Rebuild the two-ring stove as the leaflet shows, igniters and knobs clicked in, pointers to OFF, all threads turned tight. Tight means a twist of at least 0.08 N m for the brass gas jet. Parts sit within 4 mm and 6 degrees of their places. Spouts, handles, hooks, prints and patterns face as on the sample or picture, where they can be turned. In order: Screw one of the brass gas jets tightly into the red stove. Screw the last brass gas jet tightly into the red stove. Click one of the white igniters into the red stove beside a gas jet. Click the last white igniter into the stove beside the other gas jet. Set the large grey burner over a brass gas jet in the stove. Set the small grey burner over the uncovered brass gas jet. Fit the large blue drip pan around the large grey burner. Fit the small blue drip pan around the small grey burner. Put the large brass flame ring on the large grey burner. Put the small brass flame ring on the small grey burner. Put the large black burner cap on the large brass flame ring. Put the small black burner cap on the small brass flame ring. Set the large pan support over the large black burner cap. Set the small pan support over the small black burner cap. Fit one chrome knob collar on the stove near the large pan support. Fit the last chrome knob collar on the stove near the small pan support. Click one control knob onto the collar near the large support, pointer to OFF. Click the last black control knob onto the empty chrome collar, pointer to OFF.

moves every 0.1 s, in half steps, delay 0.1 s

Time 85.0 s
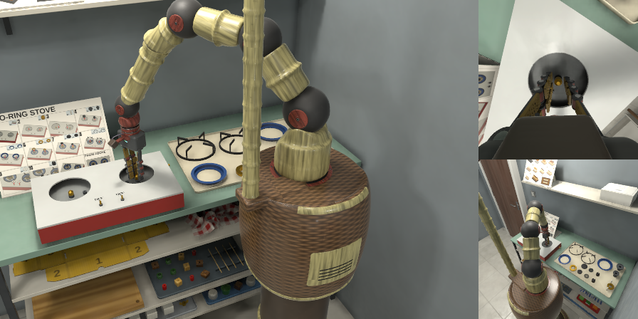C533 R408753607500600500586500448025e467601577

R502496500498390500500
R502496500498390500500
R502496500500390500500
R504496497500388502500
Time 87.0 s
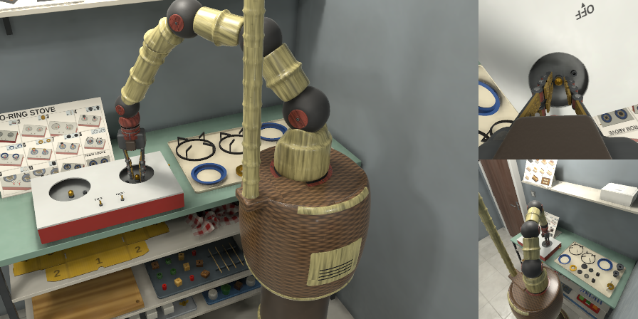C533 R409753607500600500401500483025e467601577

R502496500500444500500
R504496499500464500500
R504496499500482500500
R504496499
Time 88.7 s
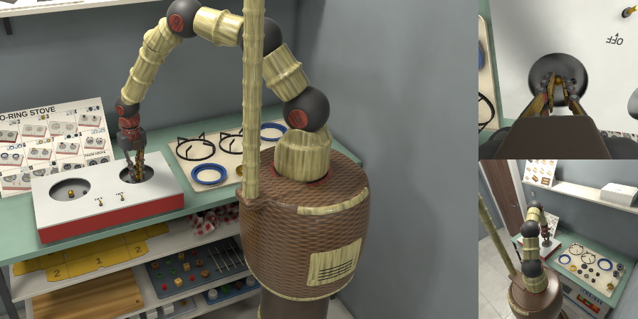C533 R408753607500600500419500441016e467601576

R504496499500534500500
R504496499500564500500
R504496499500588498500
R504496499500604498500
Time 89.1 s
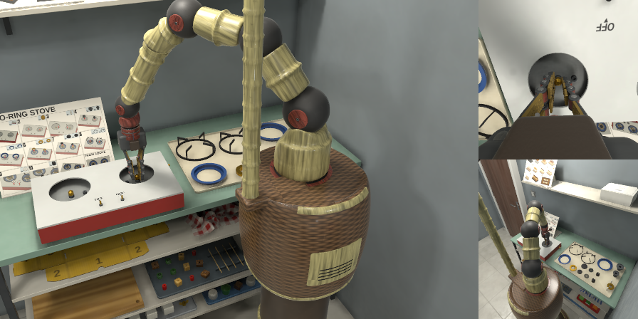C533 R408753607500600500405500468015e467601576

R504496499500610500500
R504496499502610500500
R504496499502610500500
R504496499500610498500
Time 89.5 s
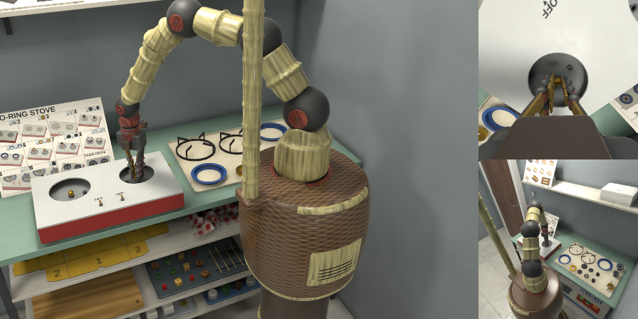C533 R408753607500600500409500542015e467601577

R506496499500612500500
R506496499500612500500
R506496499500610498500
R506496499500610498500
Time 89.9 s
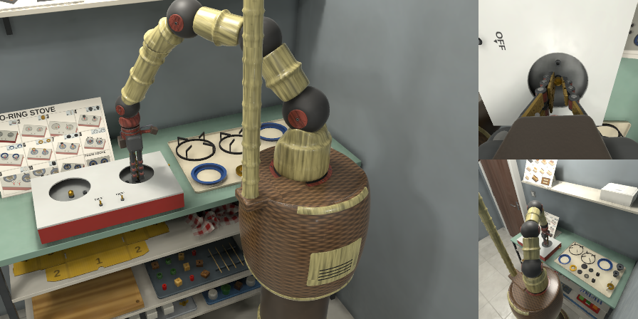C533 R408753607499600500464500593015e467601577

R506496497500610498500
R504496497500610500500
R504496497500610500500
R504496497500612498500
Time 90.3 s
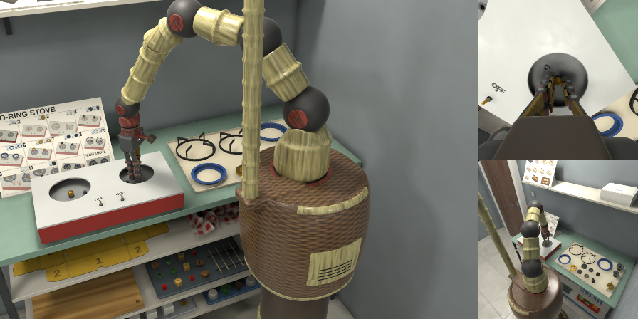C533 R408753608500600500539500592015e467601577

R504496497500612498500
R504496497500610500500
R504496497500610500500
R504496497500610500500
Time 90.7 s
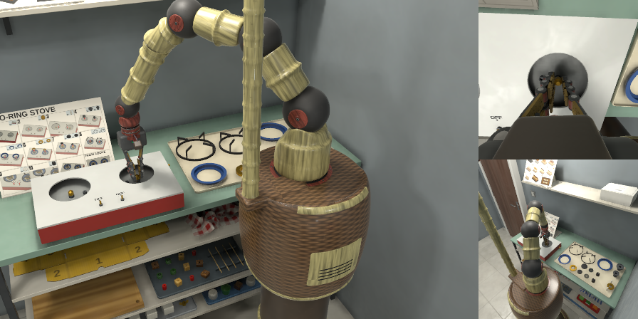C533 R408753607500600500592500539015e467601577

R504496497502610500500
R504496497502610500500
R504496497500612500500
R502496498500612500500
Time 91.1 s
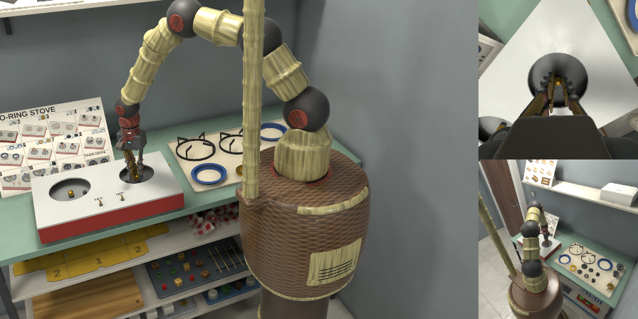C533 R409753607500600501593500464015e467601576

R502496500500610500500
R502496500500610500500
R502496500500610500500
R502496500500602500500
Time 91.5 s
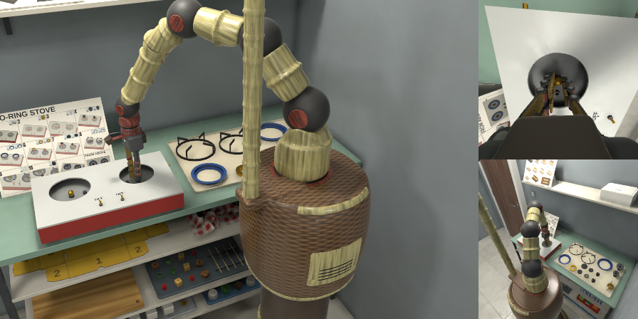C533 R409753607500600500550500414015e467601577

R502496500500588500500
R504496499502568500500
R504496499502546500500
R504496499500526500510
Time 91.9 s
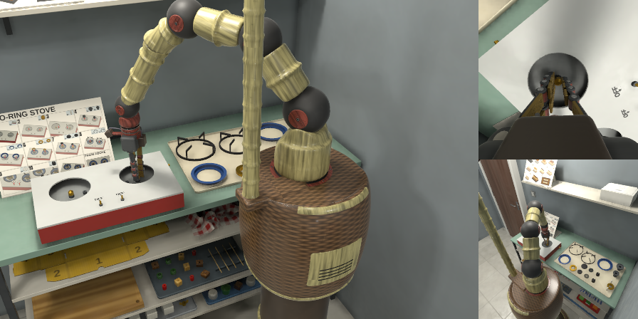C533 R408753607500600500487500401015e467601577

R504496499500512500500
hold
hold
hold
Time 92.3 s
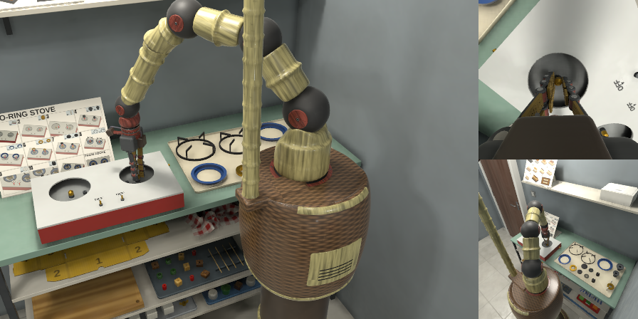C533 R409753607500600500478500402019e467601577

hold
R502496498500488500500
R502496498500464500500
R502496500500436500500
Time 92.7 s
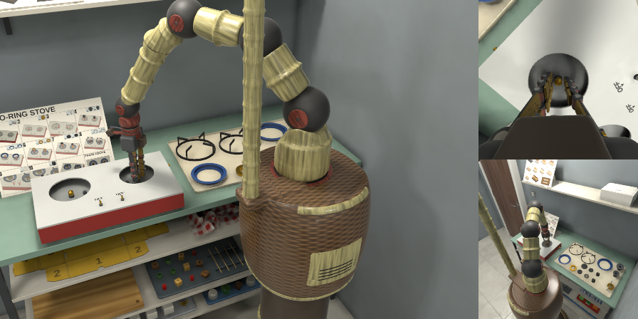C533 R409753607500600500484500401025e467601577

R502496500500410500500
R502496500500396500500
R504496497498390502500
R504496499498390502500
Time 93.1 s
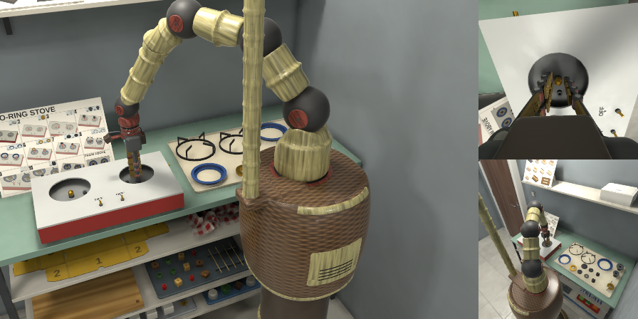C533 R408753607501600500536500407025e467601577

R504496499500388500500
R502496500500388500500
R502496498500388500500
R504496499500390500500
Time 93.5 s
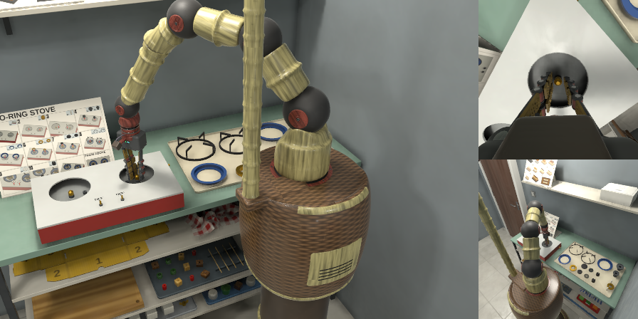C533 R408753607500600500595500468025e467601577

R504496499500390500500
R504496499498390500500
R502496500498388500500
R502496500500388500500
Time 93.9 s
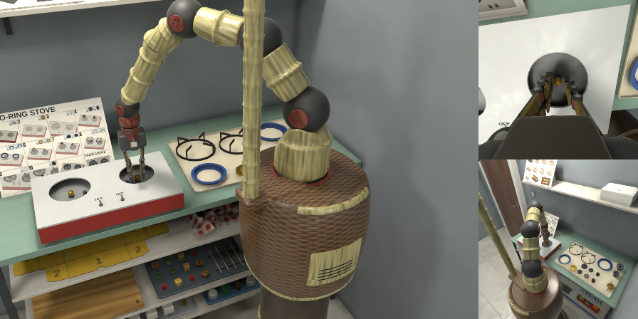C533 R409753607500600500590500543025e467601577

R502496498500390500500
R504496497500390500500
R504496497498388500500
R504496499498388500500
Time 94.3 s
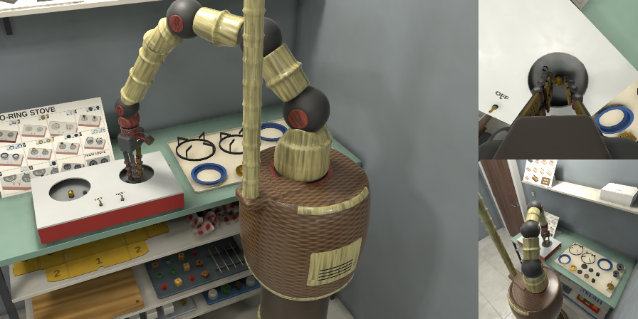C533 R409753607500600500535500594025e467601577

R502496500500390502500
R502496500500390502500
R502496498500388500500
R504496499500388500500
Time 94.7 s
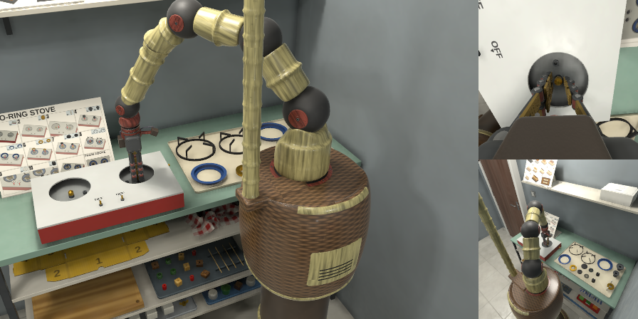C533 R408753607500600500469500595025e467601577

R502498500500390500500
R504496499498390500500
R504496497498388500500
R502496500500388502500
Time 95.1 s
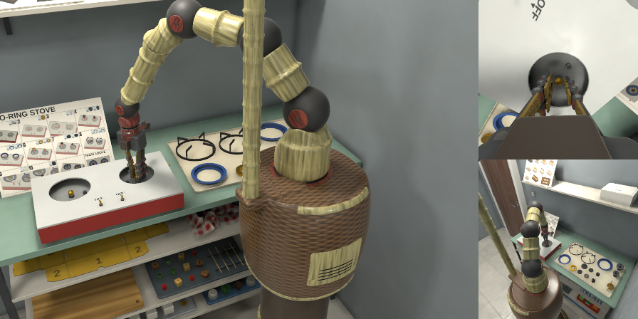C533 R409753607501600500407501537025e467601577

R502496500500390502500
R504496497500398500500
R504496497500412500500
R502496498500432500500
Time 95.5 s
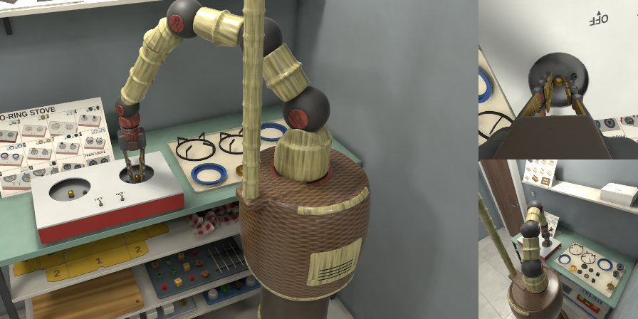C533 R409753607500600500406500465025e467601577

R502496500500454500500
R504496499500474500500
hold
hold
